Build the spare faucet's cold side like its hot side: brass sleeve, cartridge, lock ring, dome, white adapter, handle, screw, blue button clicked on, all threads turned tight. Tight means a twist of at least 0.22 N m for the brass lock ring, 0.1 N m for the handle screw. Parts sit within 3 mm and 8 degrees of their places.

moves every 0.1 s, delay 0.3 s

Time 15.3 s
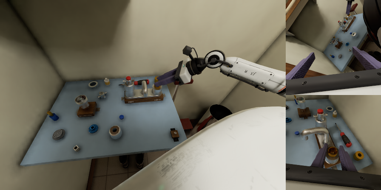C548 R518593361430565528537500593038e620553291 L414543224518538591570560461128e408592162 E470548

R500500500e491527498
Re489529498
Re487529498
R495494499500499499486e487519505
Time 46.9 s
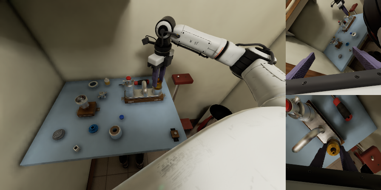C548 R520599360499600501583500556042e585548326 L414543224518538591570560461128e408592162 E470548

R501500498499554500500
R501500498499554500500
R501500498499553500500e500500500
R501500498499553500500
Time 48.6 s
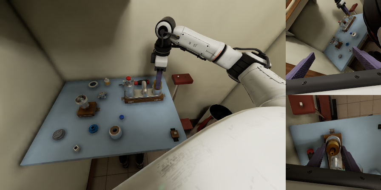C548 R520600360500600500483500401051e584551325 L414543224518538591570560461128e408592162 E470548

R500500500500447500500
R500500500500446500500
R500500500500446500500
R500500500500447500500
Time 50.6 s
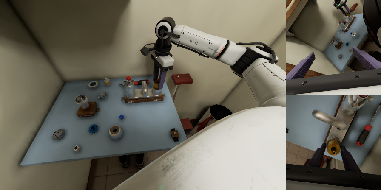C548 R520600360500600500448500585051e586546326 L414543224518538591570560461128e408592162 E470548

R500500500500447500500
R500500500500446499500
R500500500500446499500
R500500500500446500500
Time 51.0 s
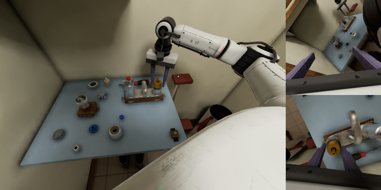C548 R520600360499600500402499520051e586546326 L414543224518538591570560461128e408592162 E470548

R500500500500446500500
R500500500500450500500e501496500
R500500500500470500500
R501500500500490500500
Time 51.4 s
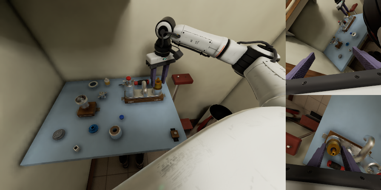C548 R520600360500600500426500433051e586545326 L414543224518538591570560461128e408592162 E470548

R500500500
R499500500500500500478
hold
hold
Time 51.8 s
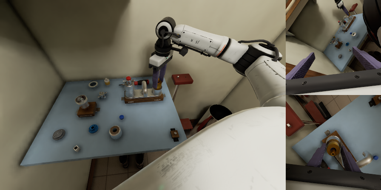C548 R520600360500600500439500421051e586545326 L414543224518538591570560461128e408592162 E470548

hold
hold
hold
R500500500500523500500
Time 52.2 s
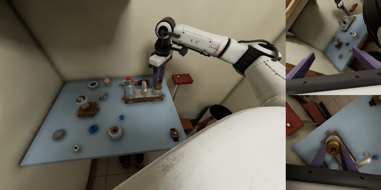C548 R520600360500600500439500421042e586545326 L414543224518538591570560461128e408592162 E470548

R500500500500546500500
R500500500500553500500
R500500500500554500500
R501500500500554500500
R501500500500554500500
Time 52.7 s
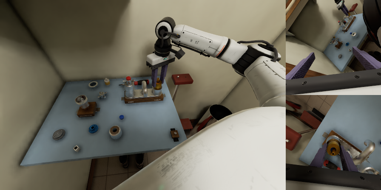C548 R520600360500600500406500465042e586545326 L414543224518538591570560461128e408592162 E470548

R501500500500554500500
R501500500500554500500
R501500500500554500500
R501500500500554500500e501498500
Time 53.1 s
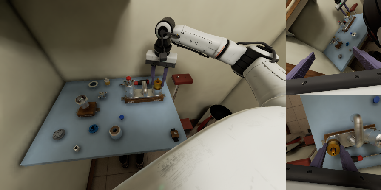C548 R520600360500600500416500554042e586546326 L414543224518538591570560461128e408592162 E470548

R502500500500554500500
R502500500500554500500
R502500500500554500500
R502500499500554500500
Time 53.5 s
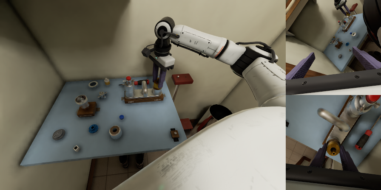C548 R520600360500600500473500596042e585546326 L414543224518538591570560461128e408592162 E470548

R502500499500553500500
R502500499500553500500
R502500499500554500500
R502500499499554500500
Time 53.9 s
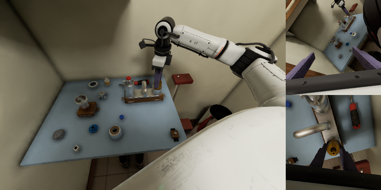C548 R520600360500600500552500585042e585547326 L414543224518538591570560461128e408592162 E470548

R502500498499554500500
R501500498499554500500
R501500498499554500500
R501500498499554500500
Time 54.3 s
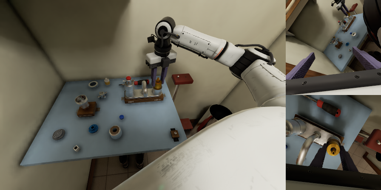C548 R520600360500600501600500508042e585548326 L414543224518538591570560461128e408592162 E470548

R501500498499553500500
R501500498500553500500
R500500499500554500500e500499500
R500500499500554501500
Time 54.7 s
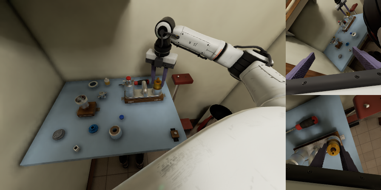C548 R520600360500600500574500433042e585550326 L414543224518538591570560461128e408592162 E470548

R500500499500554501500
R500500499500550500510
R500500499500530500509
R500500499500510500500
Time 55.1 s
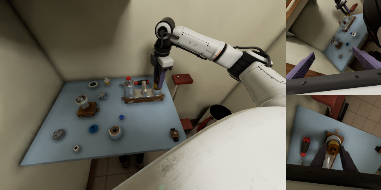C548 R520600360500600500510500401042e585550326 L414543224518538591570560461128e408592162 E470548

hold
hold
hold
hold
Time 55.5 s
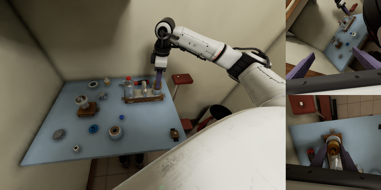C548 R520600360500600500483500401051e584551326 L414543224518538591570560461128e408592162 E470548

hold
R500500500500477500500
R500500500500454500500
R500499501500447500500
R500499500500447500500
R500500500500447500500
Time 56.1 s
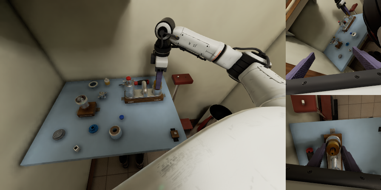C548 R520600360500600500508500400051e584550326 L414543224518538591570560461128e408592162 E470548

R500500500500446500500
R500500500500446500500
R500500500500446500500
R500500500500446500500
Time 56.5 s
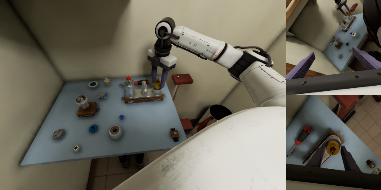C548 R520600360500600500578500438051e585549326 L414543224518538591570560461128e408592162 E470548

R500500500500447500500
R500500500500447500500
R500500500500446500500
R500500500500446500500
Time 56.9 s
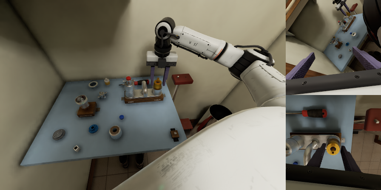C548 R520600360500600500599500516051e585549326 L414543224518538591570560461128e408592162 E470548

R500500500500446500500
R500500500500446500500
R500500500500447500500
R500500500500447500500
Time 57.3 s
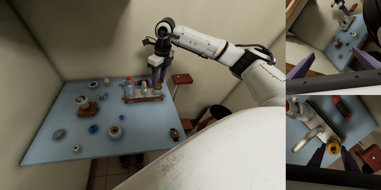C548 R520600360500600500555500583051e585548326 L414543224518538591570560461128e408592162 E470548

R500500500500446500500
R500500500500446500500
R500500500500447500500
R500500500500447500500e500495501
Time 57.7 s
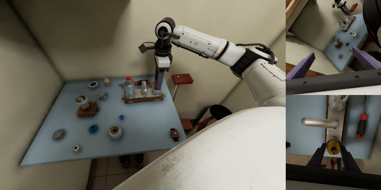C548 R520600360500600500476500597051e586547326 L414543224518538591570560461128e408592162 E470548

R500500501500446500500
R500500500500446500500
R500500500500447499500
R500500500500447499500
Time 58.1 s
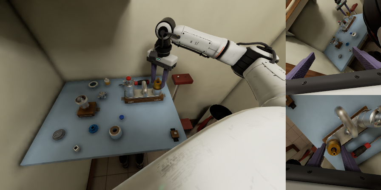C548 R520600360500600500408499539051e586545326 L414543224518538591570560461128e408592162 E470548

R500500500500446500500
R500500500500446500500
R500500500500450500500
R500500500500469500500
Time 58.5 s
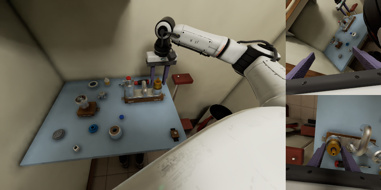C548 R520600360500600500409500459051e586545326 L414543224518538591570560461128e408592162 E470548

hold
hold
R500500500500500500478
hold
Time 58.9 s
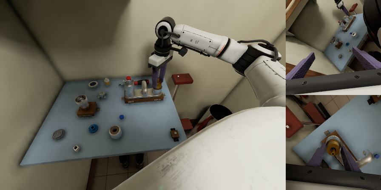C548 R520600360500600500438500421051e586545326 L414543224518538591570560461128e408592162 E470548

hold
hold
hold
hold
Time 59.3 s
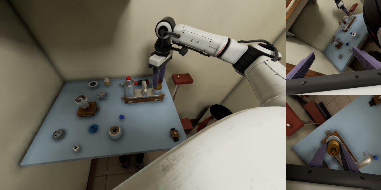C548 R520600360500600500438500421042e586545326 L414543224518538591570560461128e408592162 E470548

R500500500500523500500
R500500500500545500500
R500500500500552500500
R500500500500552500500
R501500500500552500500
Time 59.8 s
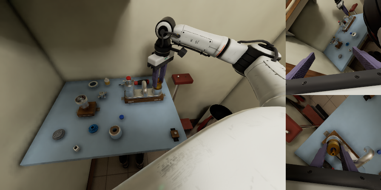C548 R520600360500600500416500446042e586545326 L414543224518538591570560461128e408592162 E470548

R501500500500553500500e500499500
R501500500500553500500
R501500500500553500500
R501500500500553500500
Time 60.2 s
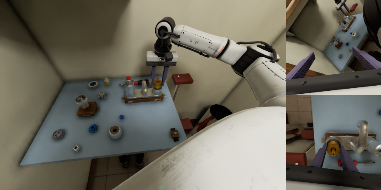C548 R520600360500600500403500524042e586546326 L414543224518538591570560461128e408592162 E470548

R502500500500552500500
R502500500500552500500
R502500500500553500500
R502500500500553500500
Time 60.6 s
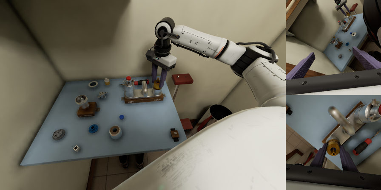C548 R520600360500600500459500591042e585547326 L414543224518538591570560461128e408592162 E470548

R502500499500553500500
R502500499500553500500e501498500
R502500499500552500500
R502500499500552500500
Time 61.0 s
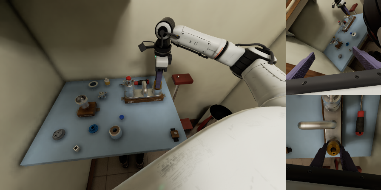C548 R520600360500600500528500596042e585548326 L414543224518538591570560461128e408592162 E470548

R502500499499553500500
R502500498499553500500
R501500498499553500500
R501500498499552500500
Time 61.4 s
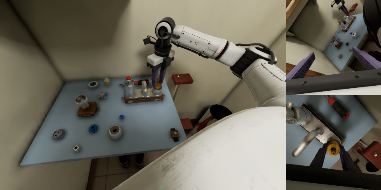C548 R520600360500600501589500546042e585548326 L414543224518538591570560461128e408592162 E470548

R501500498499552500500
R501500498499553500500
R501500498499553501500
R500500498500552501500
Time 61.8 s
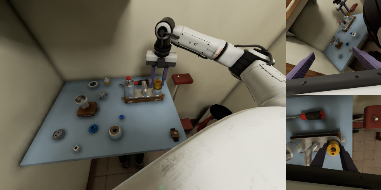C548 R520600360500600501595500468042e585549326 L414543224518538591570560461128e408592162 E470548

R501500499500553500500
R502500500500555500500
R501500500500551500500
R501500499500531500500
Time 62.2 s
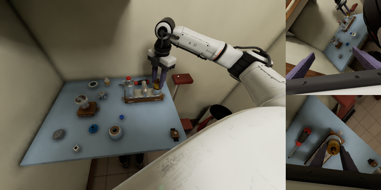C548 R520600360500600500543500410043e584550326 L414543224518538591570560461128e408592162 E470548

R500500499500511500500
hold
hold
R500500499500501500512
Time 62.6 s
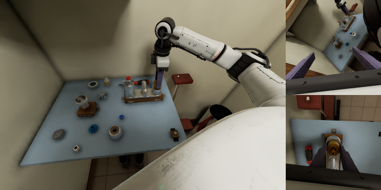C548 R520600360500600500497500400042e584551326 L414543224518538591570560461128e408592162 E470548

hold
hold
hold
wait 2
R500490500
